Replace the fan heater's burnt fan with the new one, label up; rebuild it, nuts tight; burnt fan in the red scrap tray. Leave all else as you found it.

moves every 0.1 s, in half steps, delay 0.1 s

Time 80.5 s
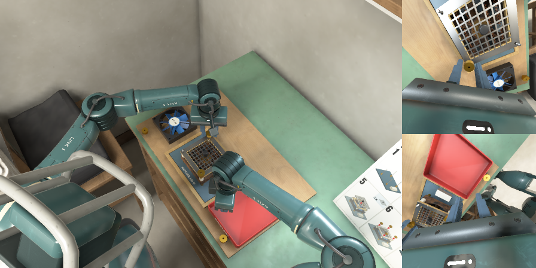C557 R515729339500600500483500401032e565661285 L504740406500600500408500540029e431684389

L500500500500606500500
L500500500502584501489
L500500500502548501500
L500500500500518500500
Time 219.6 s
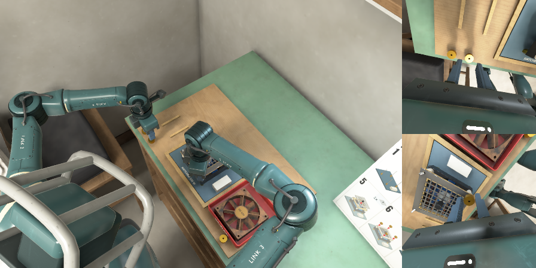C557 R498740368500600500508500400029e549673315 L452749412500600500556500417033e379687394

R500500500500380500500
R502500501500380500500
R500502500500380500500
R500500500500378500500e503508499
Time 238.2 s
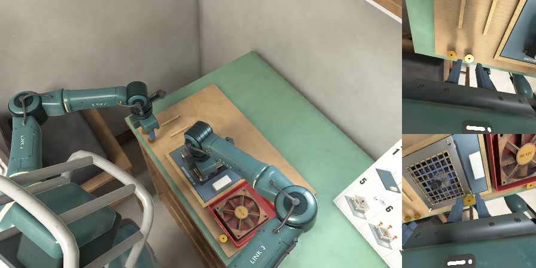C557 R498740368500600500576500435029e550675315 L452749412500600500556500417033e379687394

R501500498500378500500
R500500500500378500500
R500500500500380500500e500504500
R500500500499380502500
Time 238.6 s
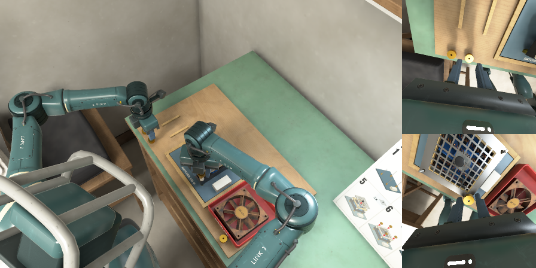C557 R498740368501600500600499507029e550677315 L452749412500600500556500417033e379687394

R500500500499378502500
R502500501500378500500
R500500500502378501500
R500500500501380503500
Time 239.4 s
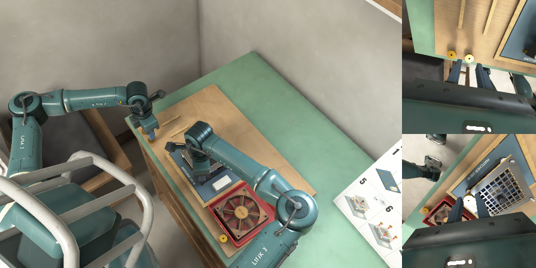C557 R498740368500600500471500596029e551681315 L451749412500600500556500417033e379687394

R500502500500378500500
R500500500500378500500e500500500
R500500500500378500500
R500500500500380500500
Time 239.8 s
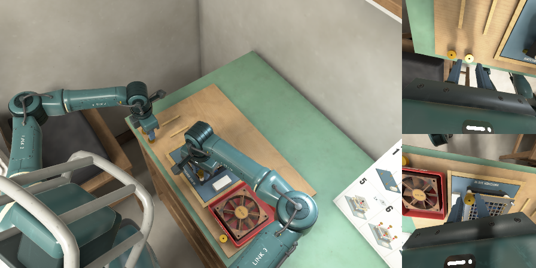C557 R498740368500600500407500536029e551682315 L452749412500600500556500417033e379687394

R500500500499382502500
R500500500499394502500
R500500500500416500485
R500500500500452500500
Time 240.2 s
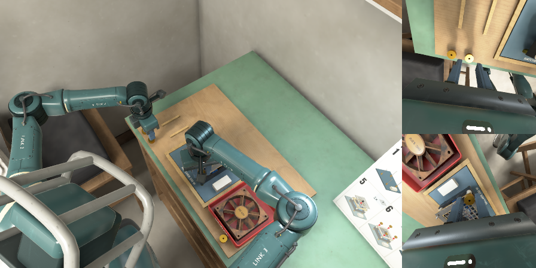C557 R498740368500600500408500462025e551683315 L452749412500600500556500417033e379687394

R500500500500482500500
hold
R503500499
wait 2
R503500499500534500500
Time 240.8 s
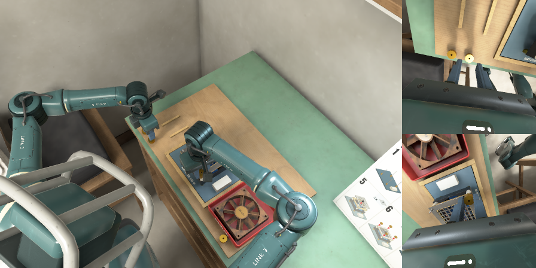C557 R498740368500600500411500454021e551683315 L451749412500600500556500417033e379687394

R503500499500570500500
R503500499501594498500e501492498
R503500499501608498500
R503500499498614499500
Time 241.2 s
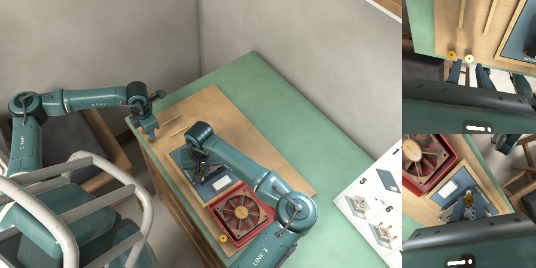C557 R498740368500600500401500515021e551682315 L451749412500600500556500417033e379687394

R503500499498616499500
R503500499499614497500e497486501
R503500499499614497500
R503500499499614497500
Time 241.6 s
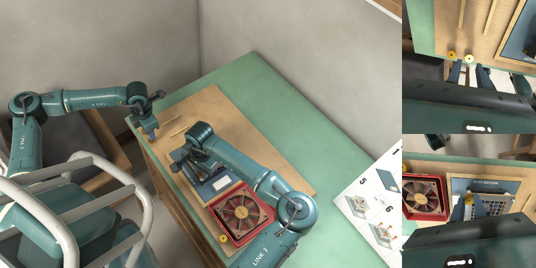C557 R498740368500600500436500577021e551681315 L451749412500600500556500417033e379687394

R503500499498616499500
R503500499498616499500
R503500499498614499500
R503500499499614497500
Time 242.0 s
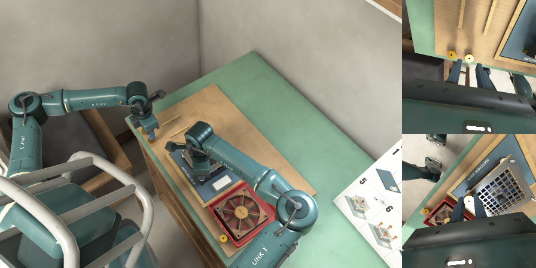C557 R498740368500600500525500597021e551680315 L451749412500600500556500417033e379687394

R503500499499614497500
R503500499498614499500
R503500499498614499500
R503500499498602499500
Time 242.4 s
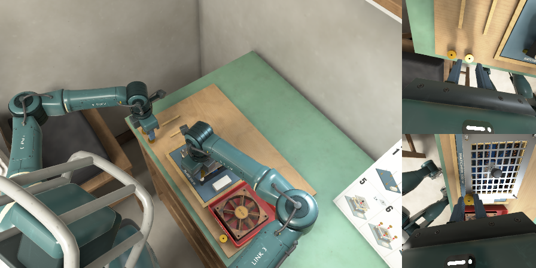C557 R498740368500600500588500547021e551679315 L451749412500600500556500417033e379687394

R503500499499588497500e497486501
R502500501499574497500
R502500501500560500500
R503500499500542500500
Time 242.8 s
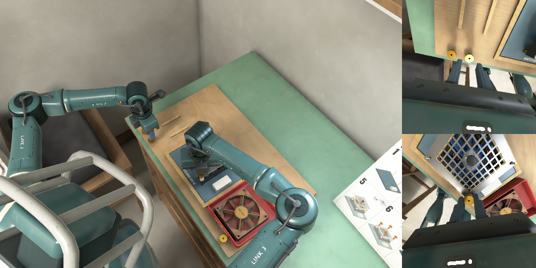C557 R498740368500600500600500494021e550677315 L451749412500600500556500417033e379687394

R503498499500528500500
R502498501500522500500
R502498501501520498500
R500500500500498500500
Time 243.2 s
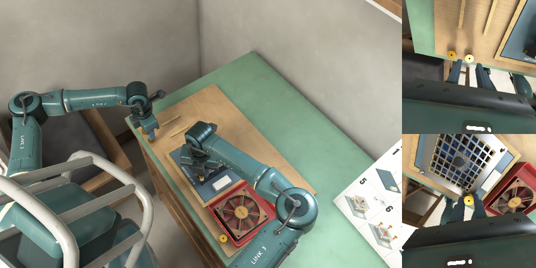C557 R498740368500600500598500479021e550677315 L451749412500600500556500417033e379687394

hold
R500500500500494500490
hold
hold
R500500500500498500510 L500512500
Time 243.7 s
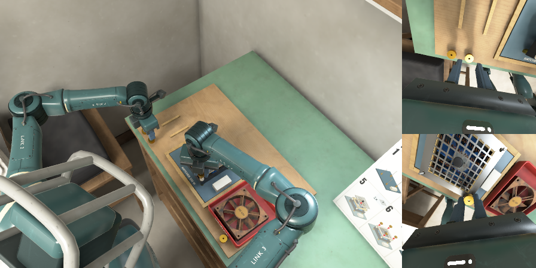C557 R498740368500600500598500481021e550677315 L452749412500600500556500417033e379687394

L500524500
L500538500
L502546501
L502538501
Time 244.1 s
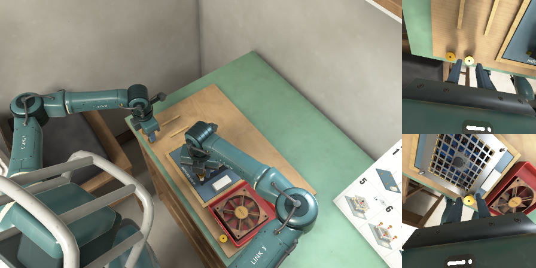C557 R498740368500600500598500481031e550677315 L452756412500600500556500417033e380690394

L500524500
hold
L500504500500498500500
hold
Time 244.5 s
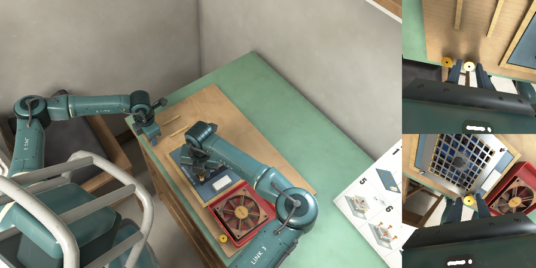C557 R498740368500600500598500482031e550677315 L452759412500600500557500418033e380691394

L500500500500500500486
hold
hold
hold
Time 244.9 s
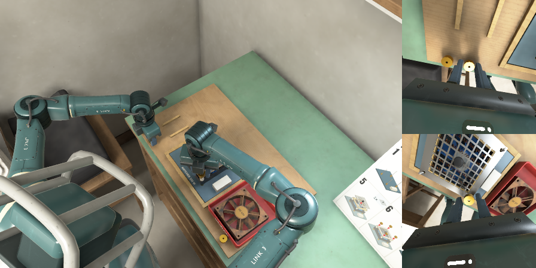C557 R498740368500600500598500482031e550677315 L452759412500600500557500418023e380691394

hold
L500500500500500500495
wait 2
R500486500 L500482500
R501470498 L500460500
R502454492500490500500 L500428500
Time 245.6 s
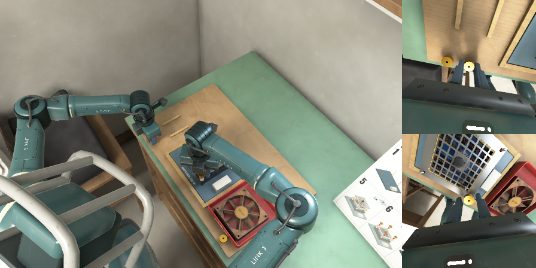C557 R498738368500600500598500481031e550675315 L452757412500600500557500418023e380690394

R506450482500476500500 L503404499500496500500
R512466465500450500500 L518396497500478500500
R516490449500426500500 L536408494499456502500
R522504441500410500500 L559440491497428501500e556464508
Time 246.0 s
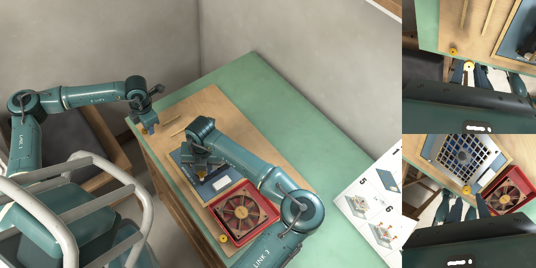C557 R500730361500600500599500516031e555673309 L455735412500600500570500428023e383682395

R524508437500404500500 L578470491498406499500
R523508434500402500500 L585488490500396500500
R523506434500402500500 L586494489500394500500
R523506434500402500500e532508447 L584494488500394500500
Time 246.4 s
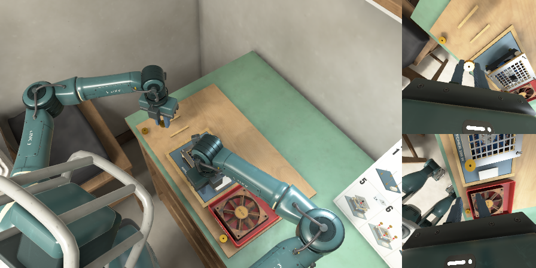C557 R504731349500600501570499571031e563676299 L471731410500600499599500483023e400678396

R523508434498402499500e530506446 L583496489500394500500
R523508434498402499500e529510443 L585496490501394498500
R522508436497402501500e528514442 L585496490501394498500
R522516436499404502500e522518441 L582496488500398500500
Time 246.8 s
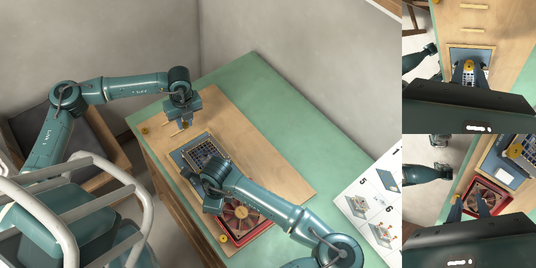C557 R510733333500600500496500600031e569678287 L491730407500600500575500566023e418677393

R522528441500408500500 L576496490500406500500
R518552455498430499500 L556496492501430498500
R511568469498454499500 L535496495501454498500
R504562486500476500500 L516500500500478500500
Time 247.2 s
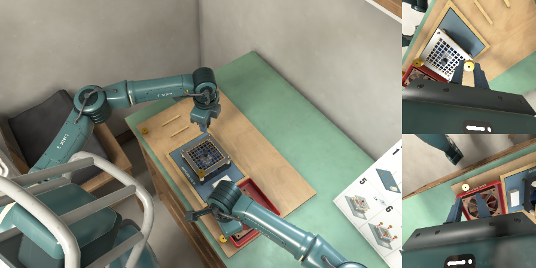C557 R513743323500600500446500584031e572685277 L503729405500600500531500595023e431676388

R500542496500492500500
R500522500 L500500500500500500500
hold
hold
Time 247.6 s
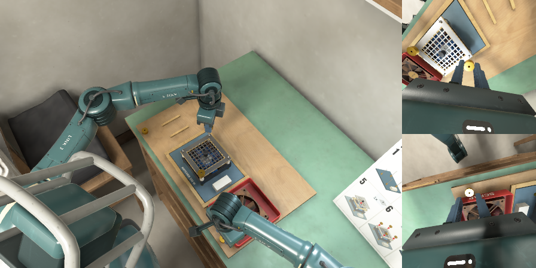C557 R513749323500600500443500582031e572688276 L504729406500600500528500596023e432676388

hold
hold
L500512500500494500500
L500524500501488498500
L498530499500488500500
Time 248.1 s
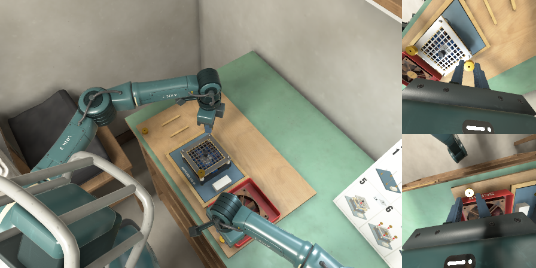C557 R513749322500600500443500582031e572688276 L504731406500600500524500597023e431677388

L497526501500490500500
L500520500
L500516500
L500514500
